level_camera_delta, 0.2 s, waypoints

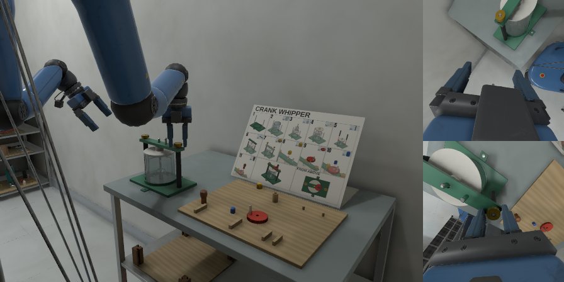R -113 280 990, 0 100 0, 100 0 4, 36. L -412 227 1121, 55 81 19, -20 35 -92, 94. Base. Camera 453, 0 27 96, 100 0 0

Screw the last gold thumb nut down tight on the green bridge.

R500500500500475500500 L500500500 B500500500
